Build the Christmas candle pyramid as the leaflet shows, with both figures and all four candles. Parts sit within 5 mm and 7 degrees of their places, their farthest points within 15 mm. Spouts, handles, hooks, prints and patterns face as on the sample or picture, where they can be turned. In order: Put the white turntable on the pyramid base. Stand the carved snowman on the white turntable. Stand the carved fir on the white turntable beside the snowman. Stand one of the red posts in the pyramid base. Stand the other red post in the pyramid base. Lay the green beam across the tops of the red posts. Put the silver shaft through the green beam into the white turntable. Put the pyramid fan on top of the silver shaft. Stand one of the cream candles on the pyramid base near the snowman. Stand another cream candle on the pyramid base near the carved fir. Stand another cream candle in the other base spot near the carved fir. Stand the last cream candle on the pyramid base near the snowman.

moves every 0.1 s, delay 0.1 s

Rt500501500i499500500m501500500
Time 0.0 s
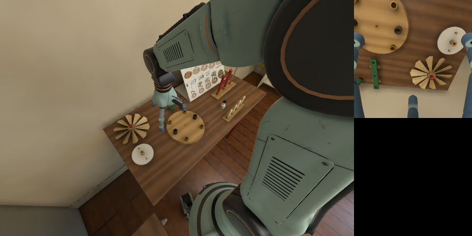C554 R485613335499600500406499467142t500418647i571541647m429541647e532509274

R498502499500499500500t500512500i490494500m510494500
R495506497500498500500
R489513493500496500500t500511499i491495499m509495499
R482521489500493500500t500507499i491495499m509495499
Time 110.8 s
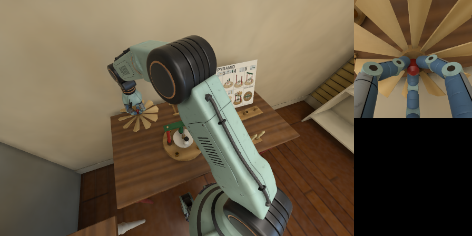C554 R447633357500600501407499538013t500487647i512507647m487508646e503532299

R532460491i484490490
R531462489499500499500
R533463487
R535466486
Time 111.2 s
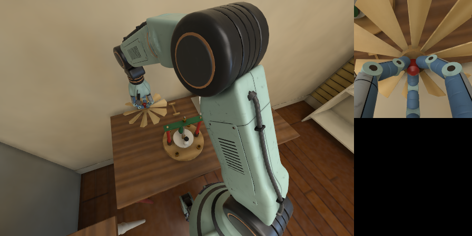C554 R461616352500600501407500538012t500487646i512507647m487508646e516520290

R538470484
R541476483
R543483482
R545488481
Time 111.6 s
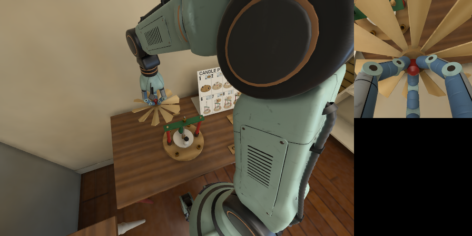C554 R478604345500600501407500538012t500487646i512507647m487508646e529511278

R547494481
R546498482
R539501484
R530503488
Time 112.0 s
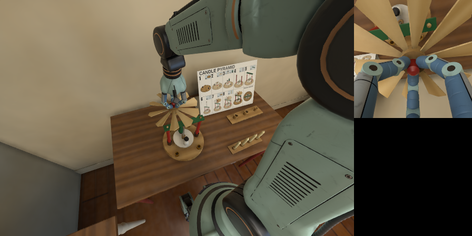C554 R498602337500600501407499538012t500487646i512507647m487508646e539506266

R521504492
R513503495
R506502498
hold
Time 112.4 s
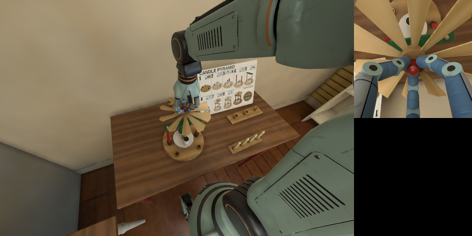C554 R506603333500600501407500538012t500487646i512507647m487508646e541505262

hold
hold
R499500500499502500500
R499500501499505500500
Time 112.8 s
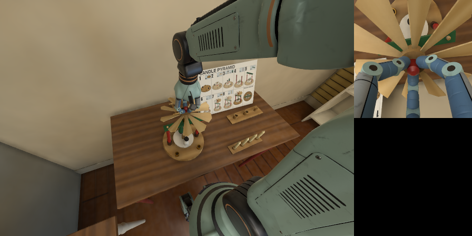C554 R506603333501600500408500538012t500487646i512507647m487508646e541506262

R499500502499508500500m515490491
R499500502499510500500
R499501501499510500500t500511495i486492492m513491492
R499501501500509500500t500509496i488493494m510493494
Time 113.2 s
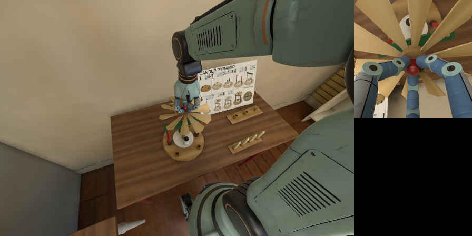C554 R506603334500600498413501550012t500487646i512507647m487507646e540506264

R500501501500506500500
R500501500m511493494
R500500500500501500500
R500500500
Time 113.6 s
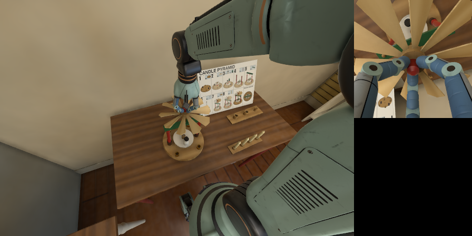C554 R505604334500600498417501556013t500486647i512507647m486507646e540506264

hold
hold
R500500500500498500500
R500500500499495500500
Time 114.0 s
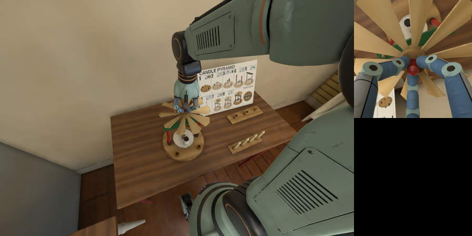C554 R505604334500600498417501555013t500486647i512507647m486507646e540506264

R500500500499491500500
R500500500500489500500
R500500500500490500500
R500500500499491500500
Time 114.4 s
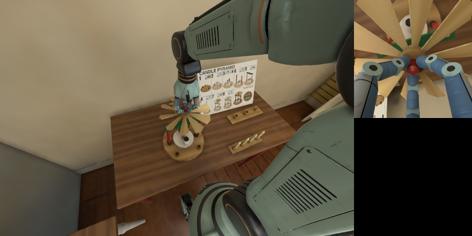C554 R505604334501600498410501543013t500486647i512507647m486507646e540506265

R500500500500494500500
R500499500500497500500
hold
R500500500
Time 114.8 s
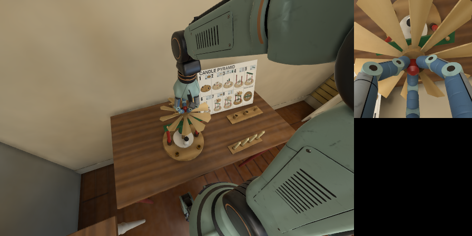C554 R506604334501600497407502537013t500486647i512507647m486507646e540506265

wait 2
R500504500500499500500
R500508500i489492493m511494494
R500508500
R500506500501500500500
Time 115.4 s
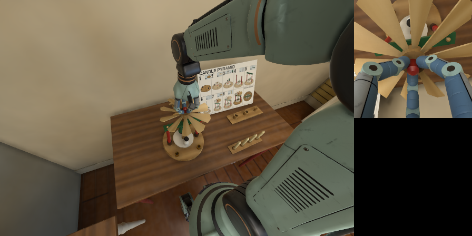C554 R506606334501600497407502536013t500486647i512507647m487508646e539506266

R500506500
R500508500
R500510500
R500511500
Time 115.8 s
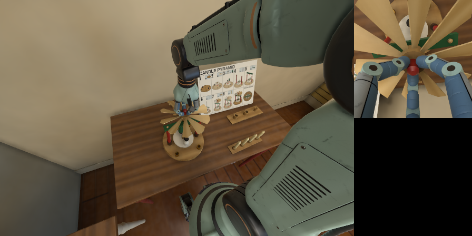C554 R505609334501600498407501536013t500486647i512507647m487508646e539506267

R500512499t500511495i487491493m512492493
R500511500t500512494i485491491m514491492
R500507500t500513493i484490490m515491491
Rt500513493i483490490
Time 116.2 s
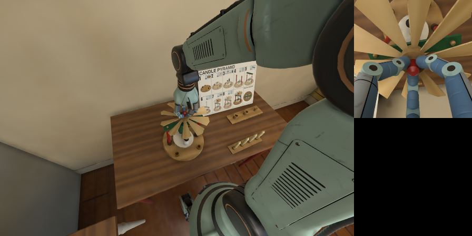C554 R505612335501600498407501536012t500487646i512507646m487508646e538507268

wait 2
R500504500t500507497i491495496m508495496
R500501500t500500501i499500500m501500500
R500498500t500498500i502501500m498501500
R500494500t500496500i504502500m497502500
R501488500500500501500t500490499i509505499m492505500
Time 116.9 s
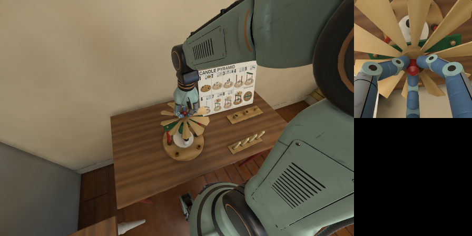C554 R505611334501600498407502536016t500485647i513508647m485509646e539507267

R504484500t500490500i509505500m492505500
R508483499499500502500t500493500i506503500m496503500
R512485499499500503500
R522489499500500504500
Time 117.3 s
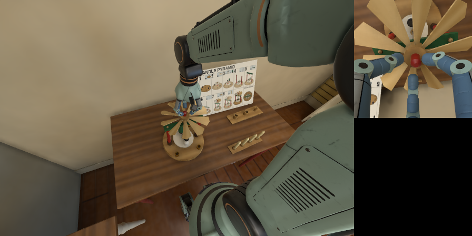C554 R508604334498600497407499536034t500475646i522512646m478513646e541506263

R533493498500501504500
R543500497499501505500
R549507498499500507500
R550514498499500508500
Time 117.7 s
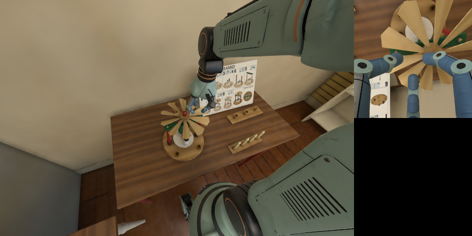C554 R524603333490599497407492537034t500475646i522512646m479513646e543505257

R549517498499501508500
R550519498499501508500
R548521499499500507500
R547522499499500507500
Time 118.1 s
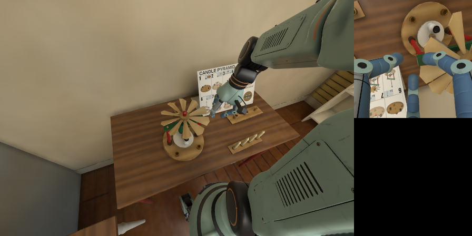C554 R545610333477597496410480538034t500475646i522512646m479513646e543506264

R548523500499500508500
R547523501499500508500
R547524502499501508500
R547523503499501507500
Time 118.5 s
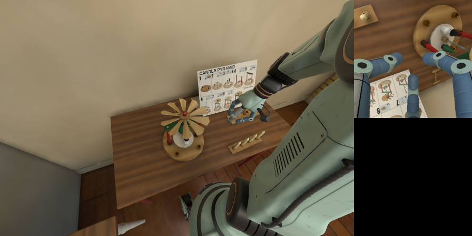C554 R566620333464593495413469538034t500475646i522512646m479513646e554510279

R547523504499500507500
R547522504499500507500
R547521504499501507500
R549521504500501506500
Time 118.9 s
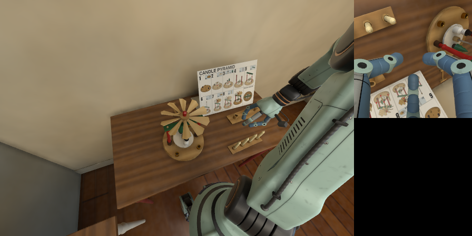C554 R586630334453588494418459539034t500475646i522512646m479513646e572520292

R548520504500500505500
R547520504499500504500
R544520503500500502500
R538519503
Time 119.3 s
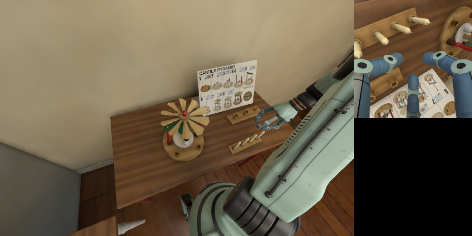C554 R607638336446584493421453540034t500475646i522512646m479513646e590533299

R530516502
R519513501
R510510501
R503505501
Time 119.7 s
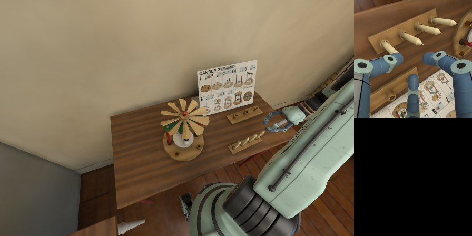C554 R619645337446584494421453540034t500475646i522512646m479513646e597540301

hold
R500500500
hold
R500501500
R500506500499500500500
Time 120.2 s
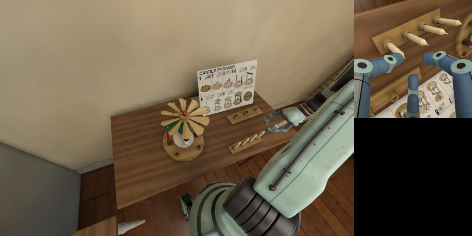C554 R620646337447584494421453540034t500475646i522512646m479513646e597540301

R500514500
R500526500499501501500
R500534500
R500534500500500500500
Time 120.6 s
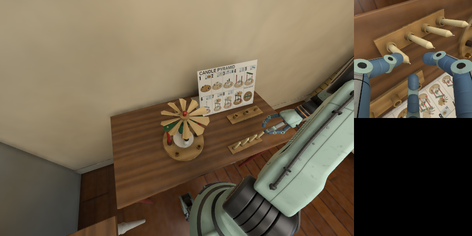C554 R620656337445584493422453541034t500475646i522512646m479513646e601546304

R499529500
R500520500
R500512500
R500506500
